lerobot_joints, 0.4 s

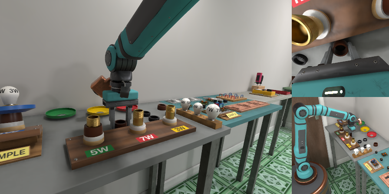R joints -6 7 112 -1 61 6, 682 65 771, 1 -1 -100, -1 100 -1, 45. Camera 226 237 978, 84 -50 -21, -50 -87 5
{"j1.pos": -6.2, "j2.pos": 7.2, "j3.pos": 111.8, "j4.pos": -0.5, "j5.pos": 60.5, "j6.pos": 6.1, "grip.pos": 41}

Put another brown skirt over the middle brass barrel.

{"j1.pos": -6.1, "j2.pos": 5.7, "j3.pos": 110.0, "j4.pos": -0.5, "j5.pos": 63.8, "j6.pos": 6.0, "grip.pos": 37}
